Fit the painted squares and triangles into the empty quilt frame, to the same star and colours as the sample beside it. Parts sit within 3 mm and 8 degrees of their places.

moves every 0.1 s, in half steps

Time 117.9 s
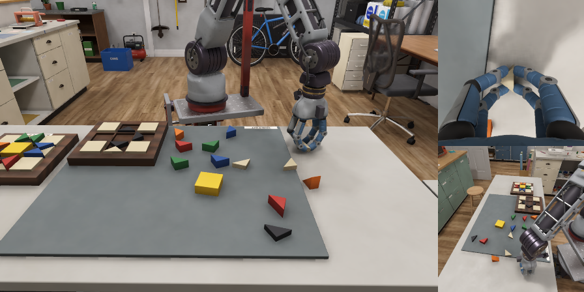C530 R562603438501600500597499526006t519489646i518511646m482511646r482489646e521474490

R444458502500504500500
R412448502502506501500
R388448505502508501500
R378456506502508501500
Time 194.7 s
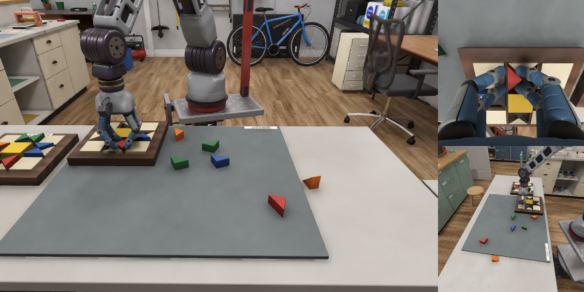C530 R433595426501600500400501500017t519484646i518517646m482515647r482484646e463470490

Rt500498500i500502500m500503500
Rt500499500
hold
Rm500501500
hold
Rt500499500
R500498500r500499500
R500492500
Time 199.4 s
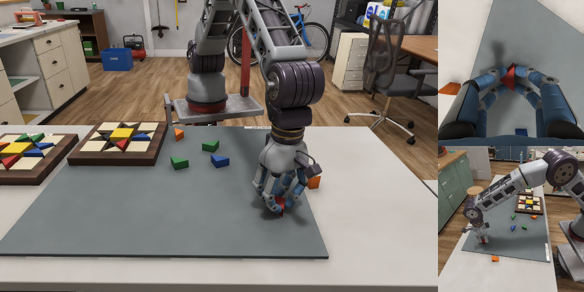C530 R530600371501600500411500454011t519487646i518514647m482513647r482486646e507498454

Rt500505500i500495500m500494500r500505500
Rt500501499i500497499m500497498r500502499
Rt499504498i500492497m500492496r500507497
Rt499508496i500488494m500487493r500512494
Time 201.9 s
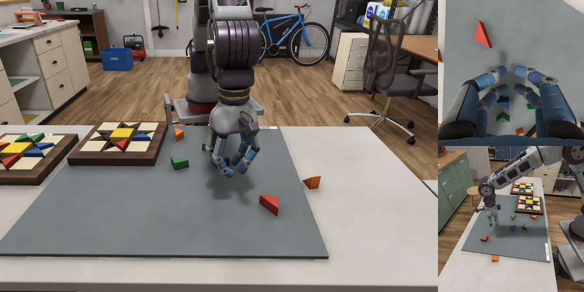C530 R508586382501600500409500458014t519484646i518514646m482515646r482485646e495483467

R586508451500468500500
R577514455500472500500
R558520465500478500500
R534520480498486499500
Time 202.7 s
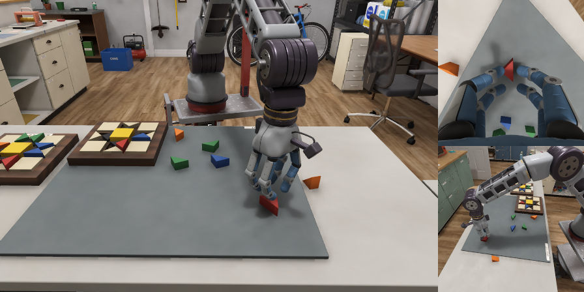C530 R526591372500600500421500438020t519482646i518518646m482518646r482482646e505493457

hold
hold
R501516498
R501532498500502500500
R500538500
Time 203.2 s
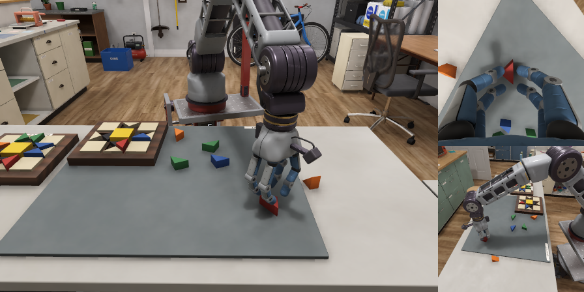C530 R526594372500600500421500439020t519482646i518518646m482518646r482482646e505495456

R500532500500502500500
R500522500
R500512500
hold
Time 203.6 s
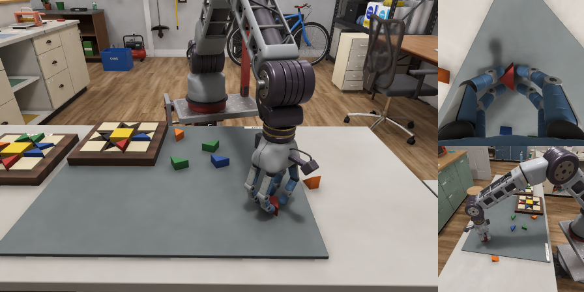C530 R526599372500600500421500439020t519482646i518518646m482518646r482482646e505496455

R500502500
Rt500501500i500499500m500499500r500501500
Rt500504500i500496500m500496500r500504500
hold
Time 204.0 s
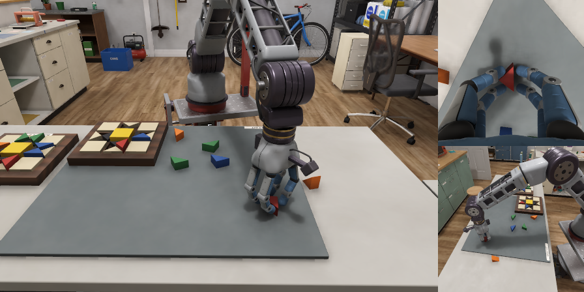C530 R526600372500600500421500439015t519484646i518516646m482516646r482484646e505497455

Rt500504500i500496500m500496500r500504500
Rt500504500i500496500m500496500r500504500
Rt500504500i500496500m500496500r500504500
Rt499500500i500495500m500496500r500504500
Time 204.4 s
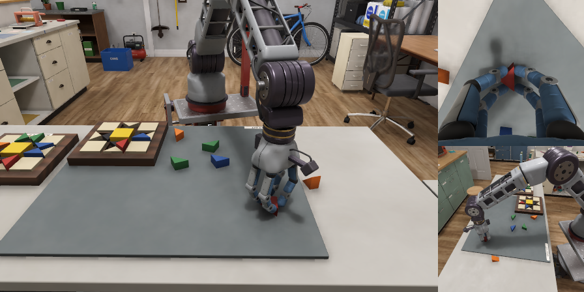C530 R526599372500600500421500439009t519488647i518513647m482513647r482487647e505497455

Rt500502499i500496499m500497499r500503499
Rt500506497i500492496m500492496r500508496
Rt500510496i500488494m500488494r500513494
hold
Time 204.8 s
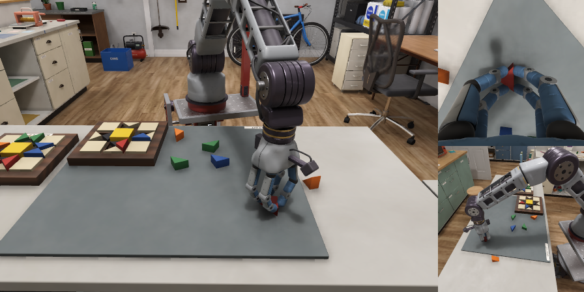C530 R526600372500600500421500439006t519489646i518511646m482511646r482489646e505497455

hold
R491488504500502500500
R477472513500504500500
R448456529500510500500
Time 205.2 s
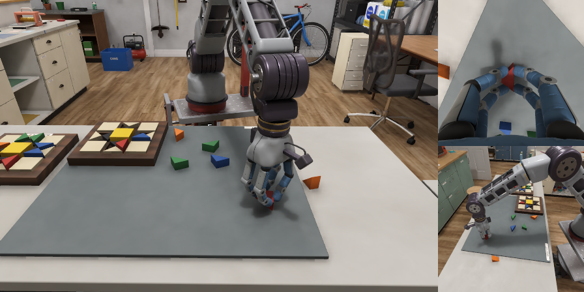C530 R523596374500600500419500441006t519489646i518511646m482511646r482489646e504494456

R422448542500514500500
R401448553500518500500
R389458560500520500500
R384474562500522500500
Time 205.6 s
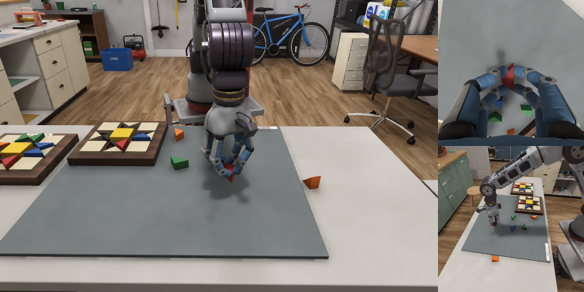C530 R500586385501600499412500453006t519489646i518511646m482511646r482489646e493481468

R385490560502522501500
R385500560502520501500
R386500563502520501500
R386500563502522501500
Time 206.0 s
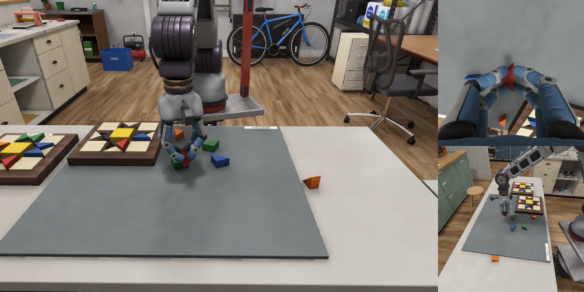C530 R475585398501600499405501468006t519489646i518511646m482511646r482489646e482474478

R387500561500522500500
R385498560500522500500
R385498560502520501500
R386500563502520501500
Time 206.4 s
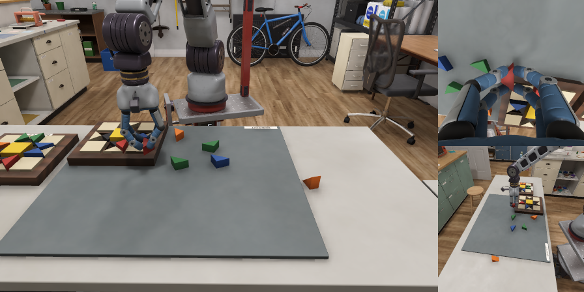C530 R450585411501600499401501484006t519489646i518511646m482511646r482489646e472470486

R387500561501522503500
R390500559501520503500
R401504553502518501500
R421506541500514500500
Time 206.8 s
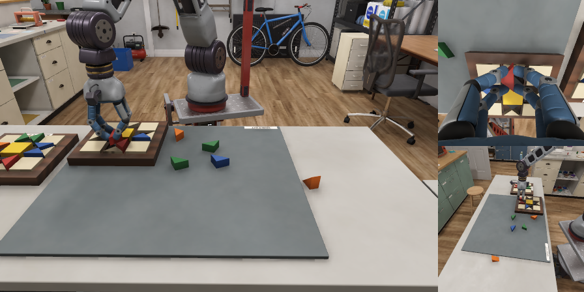C530 R427586423501600499400501498006t519489646i518511646m482511646r482489646e463469491

R445508529500510500500
R470508518501506503500
R487508507
hold
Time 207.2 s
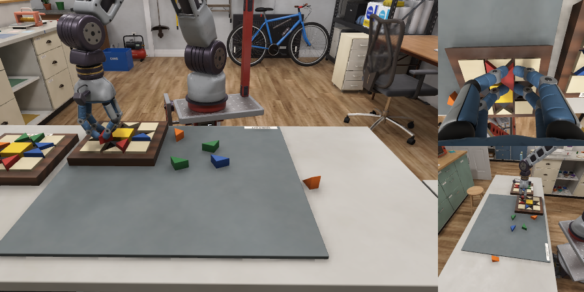C530 R421587426500600499400500502006t519489646i518511646m482511646r482489646e460469492

hold
hold
hold
hold
R500512500498502499500
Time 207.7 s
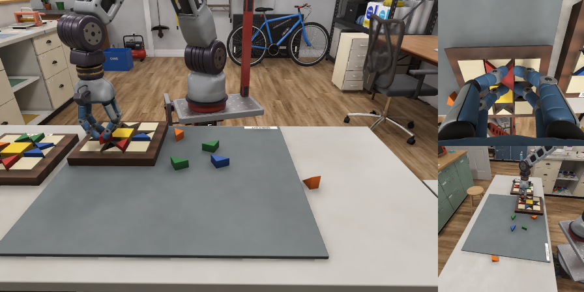C530 R421588426500600499400500502006t519489646i518511646m482511646r482489646e460470492

R500524500
R502526501499502497500
R502520501
R502514501500500500500
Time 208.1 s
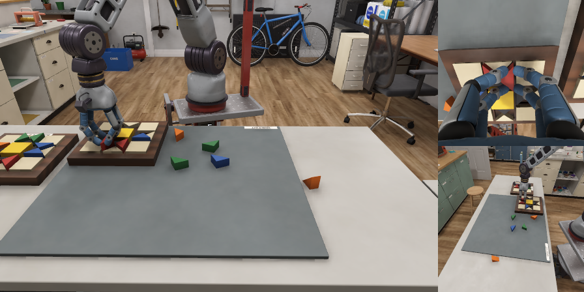C530 R421593426501600499400501503006t519489646i518511646m482511646r482489646e458471490

R504508500
R504508500m500490496
R501510498
R500508500
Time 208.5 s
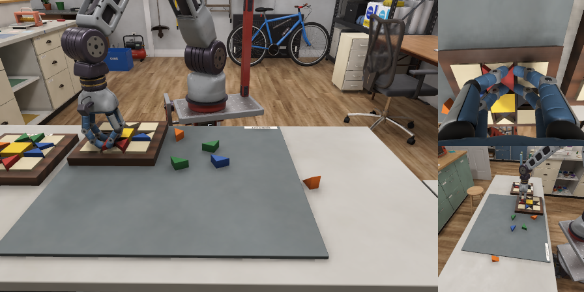C530 R422595426501600499400501503006t519489646i518511646m482511646r482489646e458471489

R500504500t500506497i500492496m500493497r500509496
Rt500502499i500497499m500497499r500503499
Rt500499500i500501500m500501500r500499500
hold
Rt500499500m500501500r500499500
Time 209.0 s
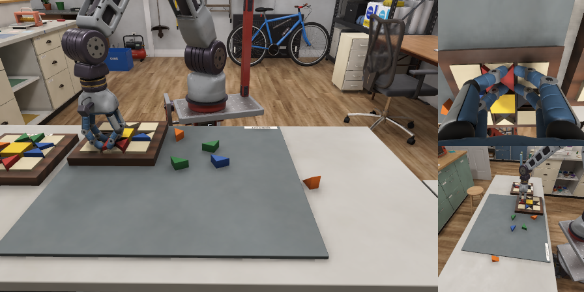C530 R422595426501600499400501503009t519487646i518513646m482513646r482487646e458472489

Rt500499500i500501500r500499500
Rt500497500i500503500m500503500r500497500
Rt500496500i500504500r500496500
hold
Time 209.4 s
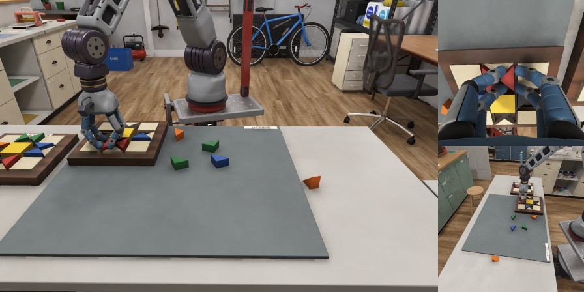C530 R422595426501600499400501503014t519484646i518515646m482515646r482485646e458472489

Rm500502500
Ri500502500
Rm500502500r500499500
Rt499499500
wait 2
R500490500
